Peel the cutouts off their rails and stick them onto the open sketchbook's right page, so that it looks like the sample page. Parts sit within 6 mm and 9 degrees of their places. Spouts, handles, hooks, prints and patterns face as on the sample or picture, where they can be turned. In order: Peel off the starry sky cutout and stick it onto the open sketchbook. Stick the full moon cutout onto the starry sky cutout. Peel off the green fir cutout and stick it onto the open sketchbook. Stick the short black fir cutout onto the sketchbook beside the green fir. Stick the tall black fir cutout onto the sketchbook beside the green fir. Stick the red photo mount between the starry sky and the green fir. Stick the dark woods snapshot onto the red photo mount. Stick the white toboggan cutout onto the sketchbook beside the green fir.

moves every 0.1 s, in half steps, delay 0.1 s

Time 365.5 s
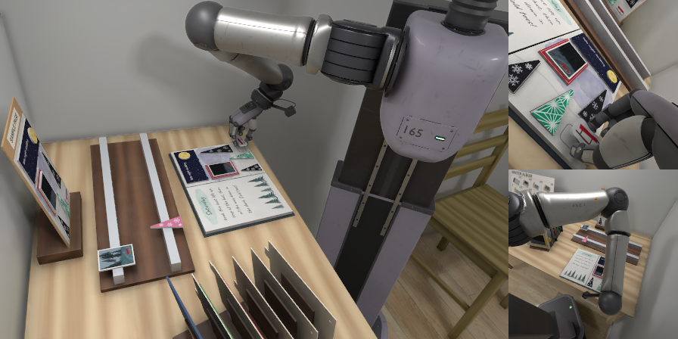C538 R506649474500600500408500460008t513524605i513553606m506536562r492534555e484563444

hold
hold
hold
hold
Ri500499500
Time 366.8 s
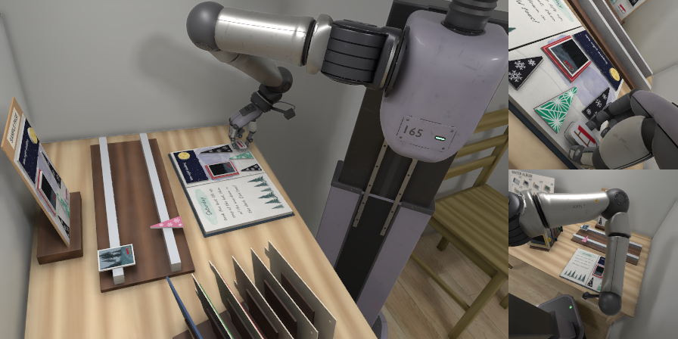C538 R506651474500600500408500460012t513521605i513555606m506536562r492534555e484564445

Ri499501500
hold
Ri499501500
hold
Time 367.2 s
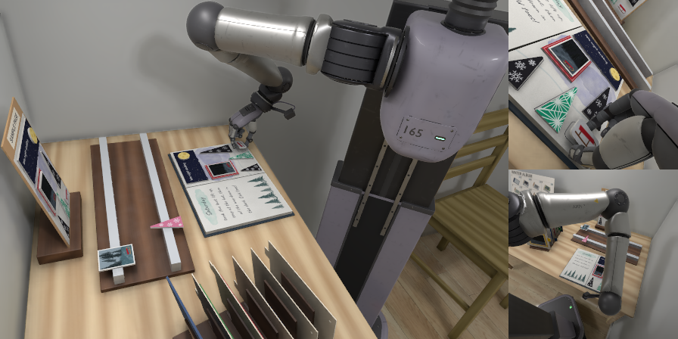C538 R506651474500600500408500460012t513522605i512556606m506536562r492534555e484564445

Rt500498500i499503500
Rt500495500i500508500
Ri500508499
Rm500500501r500500501
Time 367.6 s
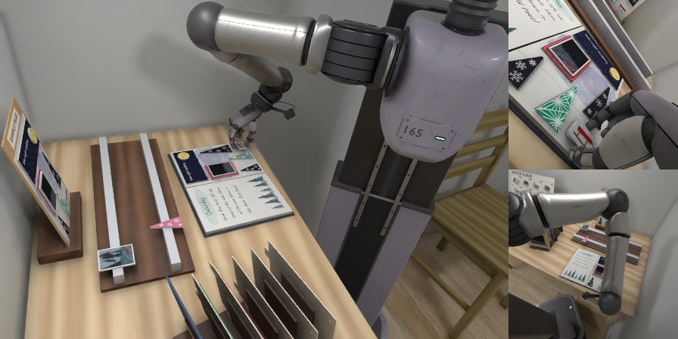C538 R506651474500600500408500460017t512519605i512560606m506536562r492534555e484564445

Rt500499500i500501500
Ri500498500
Ri500497500
hold
hold
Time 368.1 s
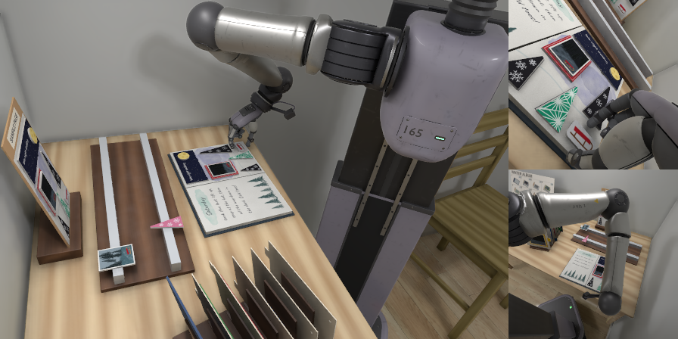C538 R506651474500600500408500460019t512517605i512561605m506536562r492534556e484564445

R502494499
R502490499
R501486498
R501486498
R501488498
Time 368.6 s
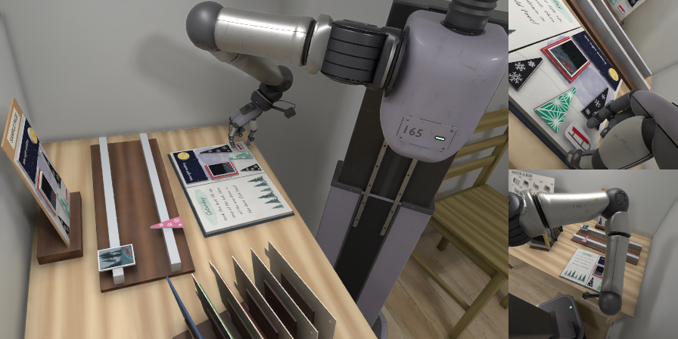C538 R506650474500600500408500460019t512517605i512561605m506536562r492534556e484564445

hold
hold
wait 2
Rt500506499i500496500
R501500496
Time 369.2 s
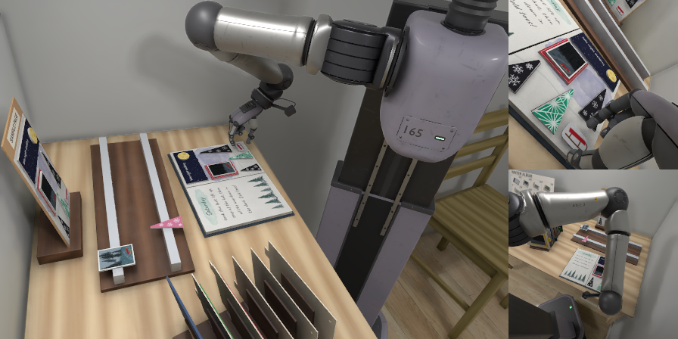C538 R506649474500600500408500460019t512517605i512561605m506536562r492534556e484563444

R502500494t500506499i500496500
R505500491t500504500i500496500
R505500491i500496500
R505500491t500503500i500496500
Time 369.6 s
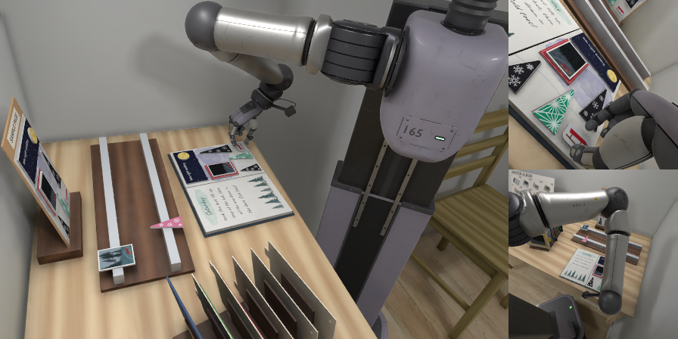C538 R506649474500600500408500461010t513524604i512557605m506536562r492534556e483563444

R503500490t500503500i500496500
R503502490t500504500i500496500
R503502490i501496500
R505500491t500504500i501496500
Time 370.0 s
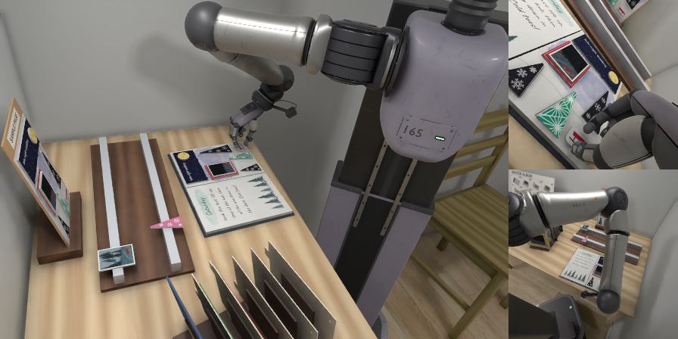C538 R506649473500600500408500461004t513527604i513552605m506536562r492534556e483563443

R504500493t500501500i500498500
Rt501507498i501493498m500500499r500500499
R502506494t500502500i500498500m499500500r500501500
R501510496t500507498i501494498m500500499r500500499
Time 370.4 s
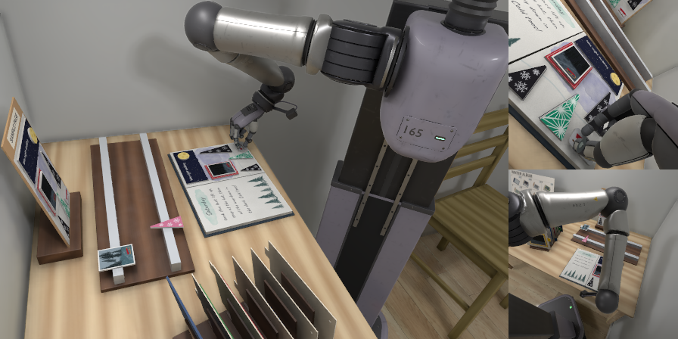C538 R507649472500600500408500460000t513531604i514548605m506536562r492534555e483563443

R501510496t501513495i502487495m500500498r500500498
Rt500501500i500499500m500501500r500499500
R502496499t501506498i501494498m500500499r500500499
R500490500t501510496i502490496m500500497r500500498
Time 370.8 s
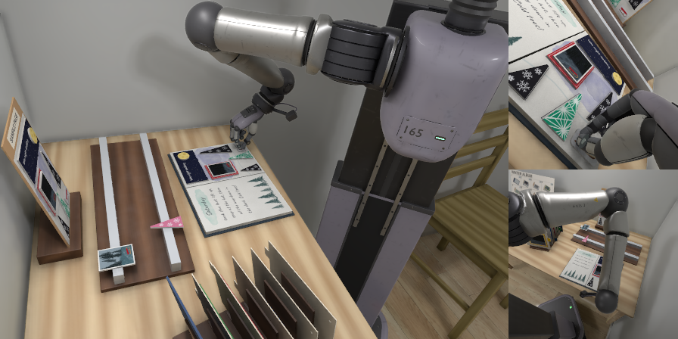C538 R507650471500600500408500460000t513535603i514543604m505536561r492534554e484564444

R495488509t501509496i502491496m500500497
R493488519t501508497i501492497m500500497r500500498
R493494519t500496501i499504501m500500504r500500503
R497502512
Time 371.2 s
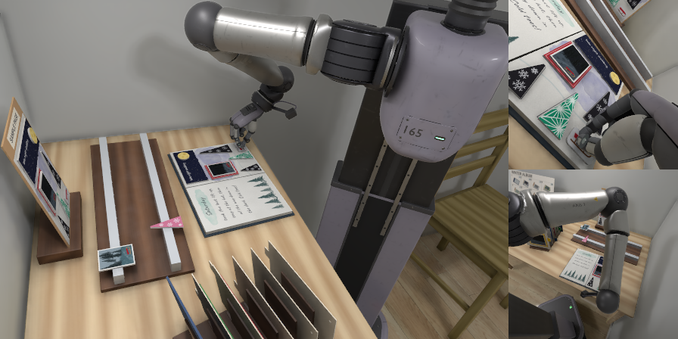C538 R506649473500600500408500461000t513535603i515543604m505537558r492534552e483563443

R499508504t500497501m500500502
R500512500t500499501m500500501
R501510498
hold
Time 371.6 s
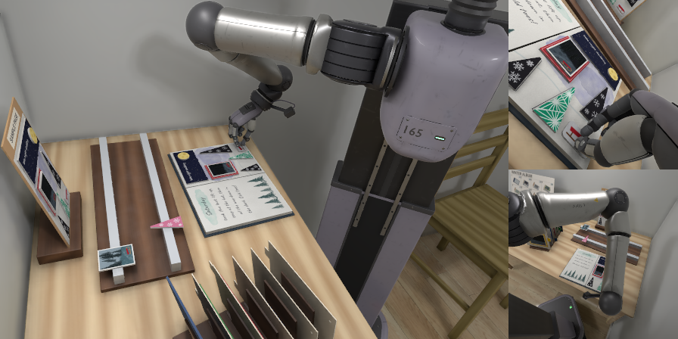C538 R506650474500600500408500460000t513532604i514547605m505536562r492534555e484564445

R501498498
R498492499
R495490509
R493490519
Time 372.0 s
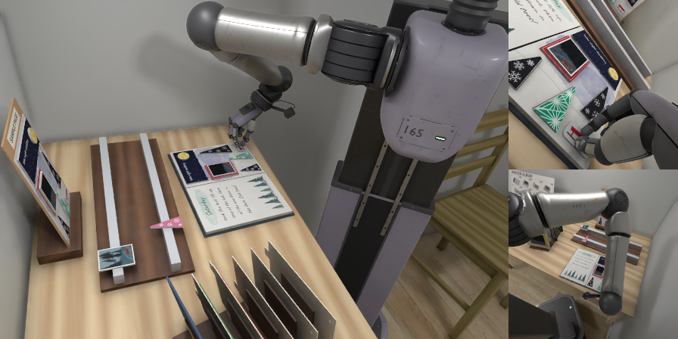C538 R506650474500600500408500461000t513532604i514547605m505536562r492534555e484564445

R493494517
R495500511
R499508504
R500512500
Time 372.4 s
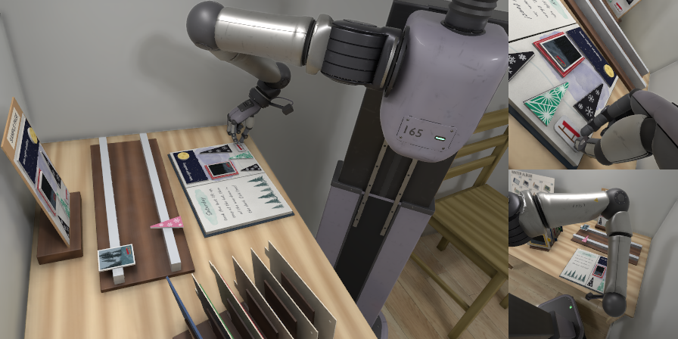C538 R504649477500600500408500460000t513532604i514547605m505536562r492534555e484564445

hold
hold
R501498498
R501492498i500499500
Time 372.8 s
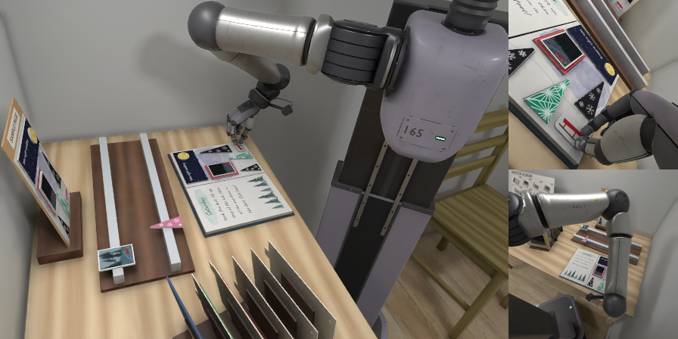C538 R504650477500600500408500460000t513532604i514547605m505536562r492534555e484564446

R501486498
R502484499
R503486497
hold
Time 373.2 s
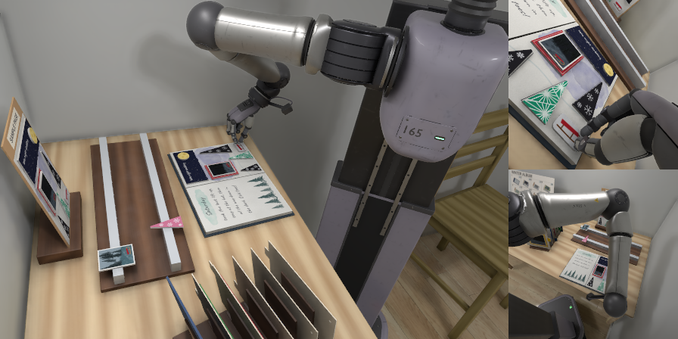C538 R504649477500600500408500461000t513532604i514546605m505536562r492534555e484564445

hold
R501498498
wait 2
R501484498t500491500i499509500
R501468498t500483500i499517500
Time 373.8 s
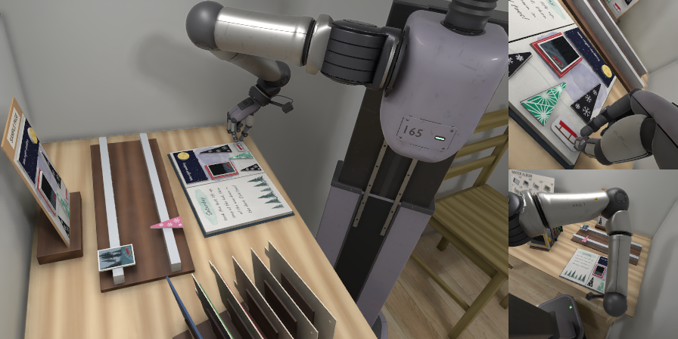C538 R504648477500600500408500461000t513532604i514546605m505536562r492534555e484563445

R501444498t500476500i499524500
R499426496t500478500i499522500
R493414494i500514500
R488410492
